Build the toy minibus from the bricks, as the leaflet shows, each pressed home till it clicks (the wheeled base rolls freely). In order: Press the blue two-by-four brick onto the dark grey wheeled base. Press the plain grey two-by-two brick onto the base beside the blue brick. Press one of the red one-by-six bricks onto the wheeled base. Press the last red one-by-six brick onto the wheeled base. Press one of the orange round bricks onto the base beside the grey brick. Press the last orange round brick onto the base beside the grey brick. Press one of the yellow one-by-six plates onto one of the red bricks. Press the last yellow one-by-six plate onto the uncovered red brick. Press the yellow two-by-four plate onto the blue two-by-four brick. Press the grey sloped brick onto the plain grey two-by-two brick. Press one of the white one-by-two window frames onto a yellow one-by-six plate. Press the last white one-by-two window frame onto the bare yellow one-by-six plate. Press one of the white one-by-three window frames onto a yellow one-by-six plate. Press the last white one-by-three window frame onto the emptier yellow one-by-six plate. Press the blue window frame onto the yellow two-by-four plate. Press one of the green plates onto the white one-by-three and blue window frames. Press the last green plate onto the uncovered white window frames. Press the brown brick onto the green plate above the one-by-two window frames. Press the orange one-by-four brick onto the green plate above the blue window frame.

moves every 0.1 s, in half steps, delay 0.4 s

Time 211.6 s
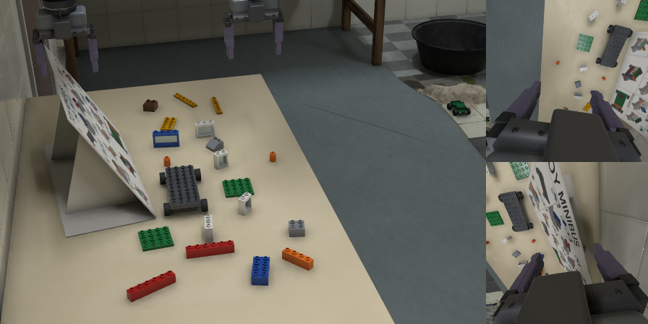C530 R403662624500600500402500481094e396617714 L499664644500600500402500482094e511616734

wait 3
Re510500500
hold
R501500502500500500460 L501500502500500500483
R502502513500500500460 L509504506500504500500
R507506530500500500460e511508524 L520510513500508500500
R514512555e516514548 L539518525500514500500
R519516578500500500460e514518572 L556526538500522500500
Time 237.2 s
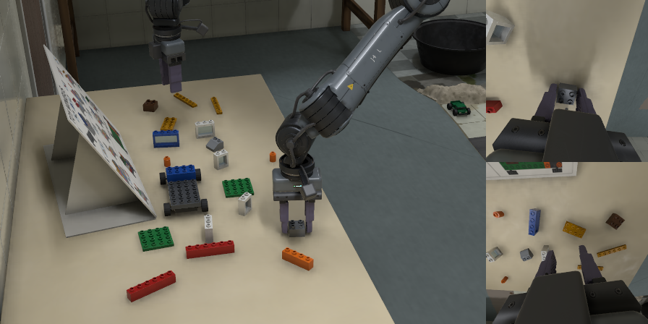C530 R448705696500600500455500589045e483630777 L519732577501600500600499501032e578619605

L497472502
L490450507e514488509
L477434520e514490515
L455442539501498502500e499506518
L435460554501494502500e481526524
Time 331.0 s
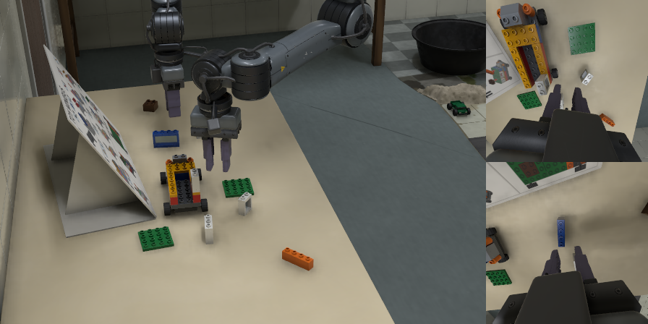C530 R453714677499600500477500597029e438626760 L481708598500600500597500478024e548644640

R516504508 L520524500501516502500
L507524500
L502516499
hold
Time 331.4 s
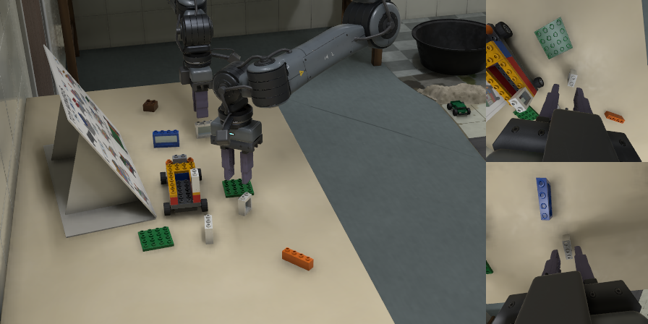C530 R467718684500600500477500597029e426627756 L491714597501600500588499453030e560642632

hold
hold
L500508500
L501520502500498500500
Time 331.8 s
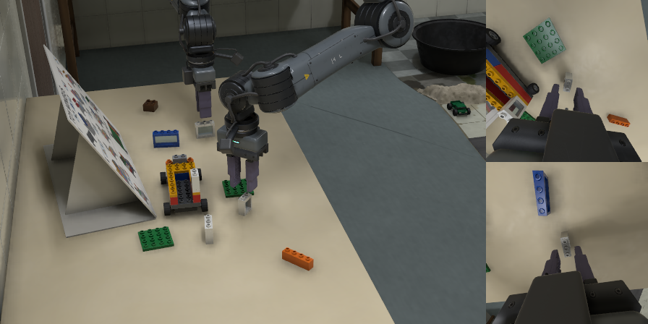C530 R468718685500600500477500597029e426627755 L493718597500600500586500449030e566641626

L503536500
L502546499
L500538500
R500500500 L500526500
L500514500
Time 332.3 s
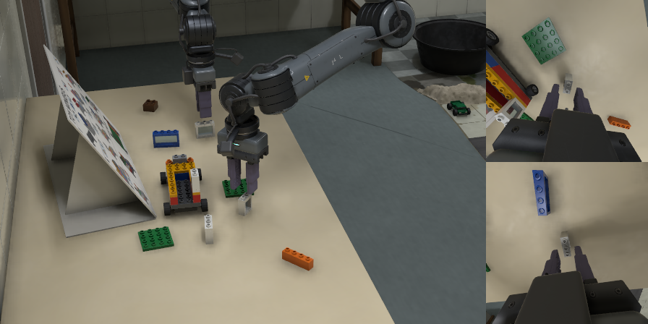C530 R468718685500600500476500597029e426627755 L493720598500600500586500449030e567640625

hold
hold
L500498500500500500470
hold
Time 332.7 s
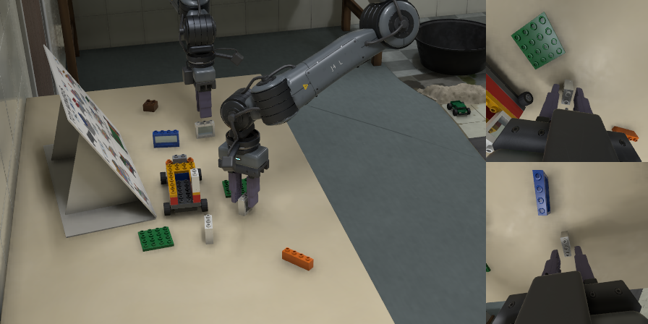C530 R468718685500600500476500597029e426627755 L493729597500600500586500450030e567639620

L500500500
hold
hold
hold
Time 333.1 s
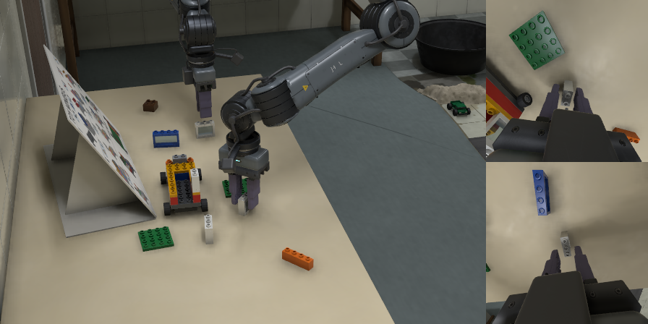C530 R468718685500600500476500597029e426627755 L493729597500600500586500450030e567639620

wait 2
R499510498 L500488500
R498522497500502500500 L498474501
R499536498 L497450502
R500544500 L491432502500498500500e478516547
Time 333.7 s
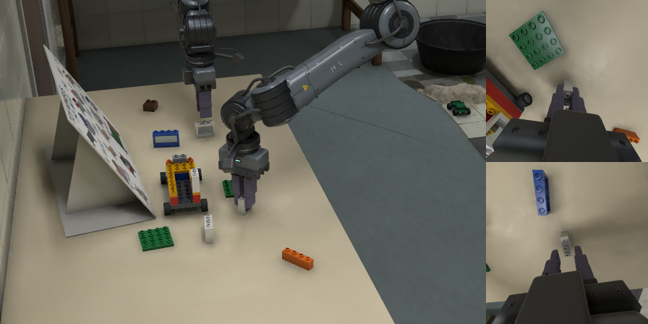C530 R468718685500600500476500597029e426627755 L493729597500600500586500450015e567639620

R500538500 L479432498500490500500e451522562
R500526500500502500471 L466440498499482498500e425522577
R497512500 L450448500499474498500e412516582
R498504501 L440456503502466499500e415508567
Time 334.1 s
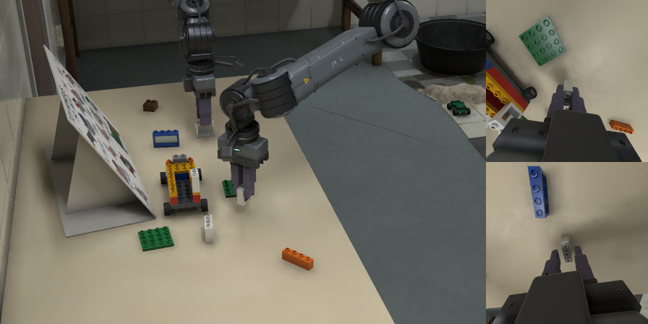C530 R468724684500600500477500597029e429628755 L492721598499600500586500450015e567639622

L433456501502464499500
L430454497499464498500
L430454497497464500500
L432456499500466500500
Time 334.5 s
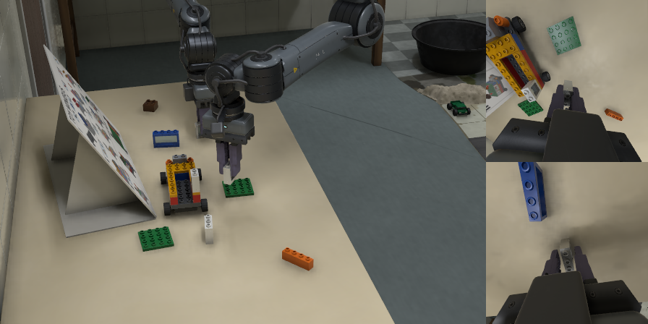C530 R468729684500600500478500598029e432630754 L484708598499600500593501464015e553644638

L440464500500466500500
L446480501500466500500
L453512501500474500500
L457542500500484503500
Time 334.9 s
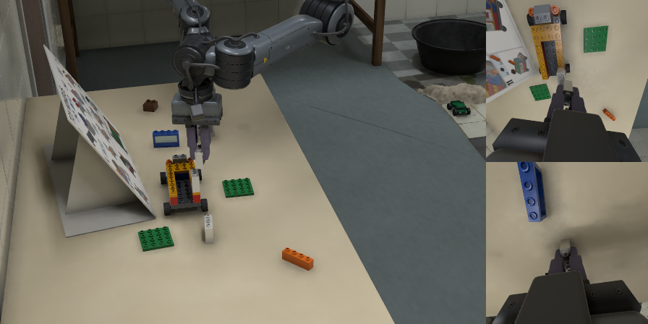C530 R468729684500600500478500598014e432630754 L469698597500600500600500491015e538643644

L476566498
L494574499
L503558500
L503536500
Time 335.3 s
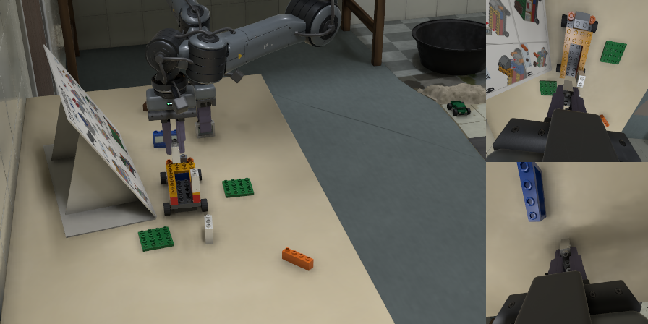C530 R468729684500600500478500598014e432630754 L456699597500600500599500514015e531642636

L500518500500500500500
hold
hold
hold
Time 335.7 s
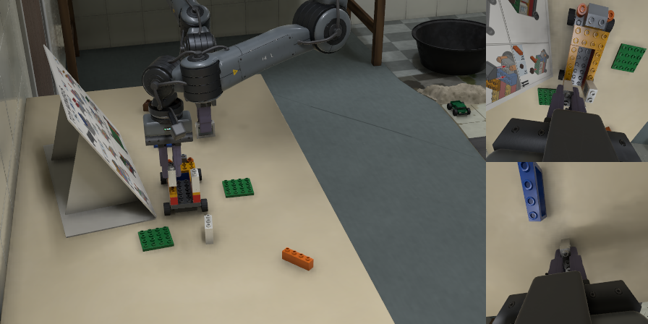C530 R468729684500600500478500598014e432630754 L455711597500600500599500515015e534642627

L500504500
L500508500
L500508500
L500508500
L501506502
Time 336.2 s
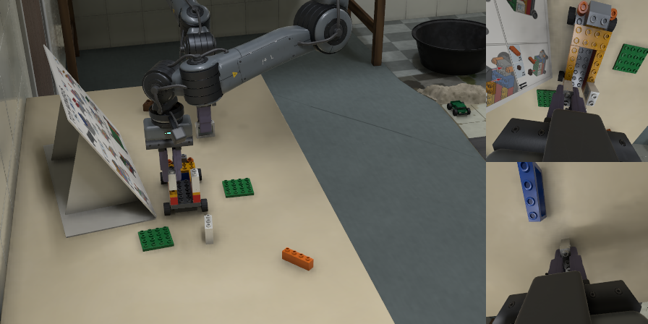C530 R468729684500600500478500598014e432630754 L455712597500600500599500515015e535641625

L501506502
L501506502
L504508502502500499500
L505512504
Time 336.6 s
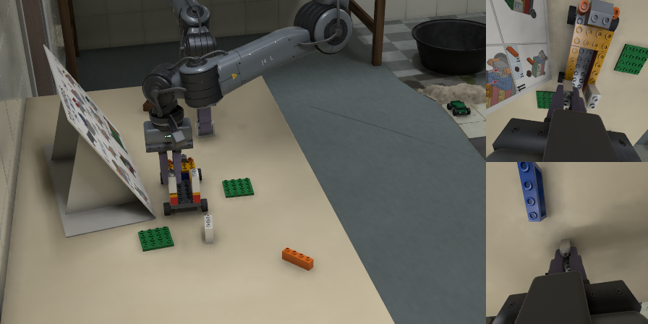C530 R468729684500600500478500598014e432630754 L455714597500600500599500515015e535641624

L505514504
hold
hold
hold
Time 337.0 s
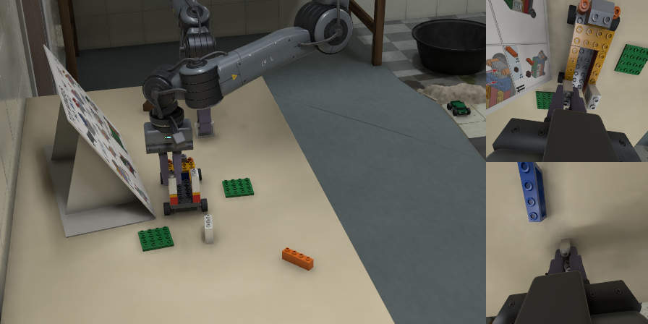C530 R468729684500600500478500598014e432630754 L455715597500600500599500515015e535641624

hold
hold
hold
L504508502
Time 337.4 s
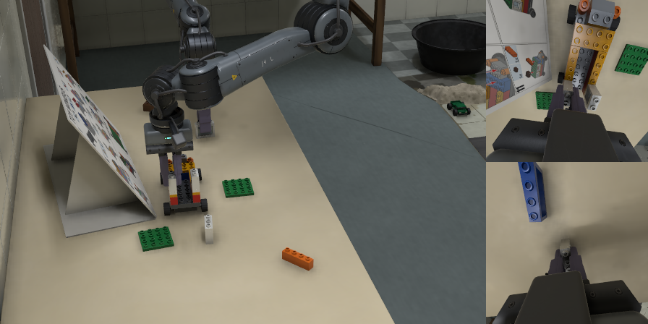C530 R468729684500600500478500598014e433630754 L455715597500600500599500515015e535641624

L502506503499500498510
L501504502499500498509
hold
hold
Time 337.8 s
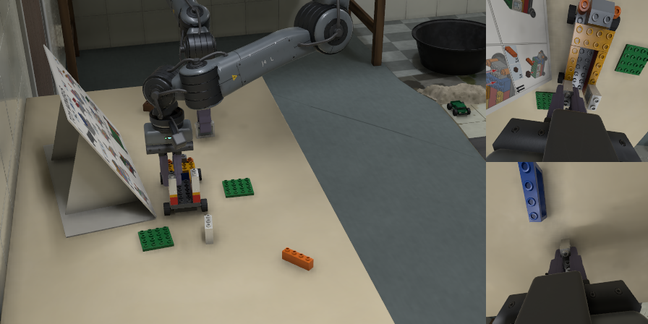C530 R468729684500600500478500598014e433630754 L455715597500600500599500515015e535641624

hold
hold
R500498500 L500498500
R500488500 L500486500
